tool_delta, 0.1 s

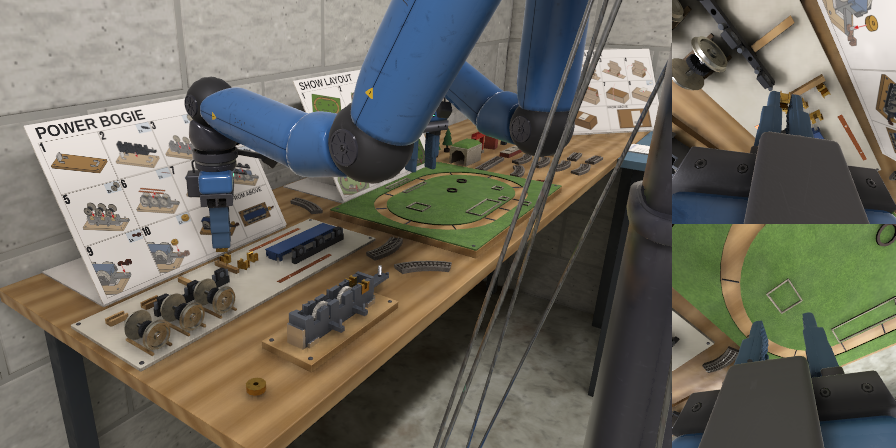R 181 343 1190, 0 100 0, 88 0 47, 40. L -188 381 879, -1 100 1, -14 -1 99, 10. Base. Camera 460, 0 37 93, 100 0 0

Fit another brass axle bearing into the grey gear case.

R499500500 L468468484501500484496 B500500500
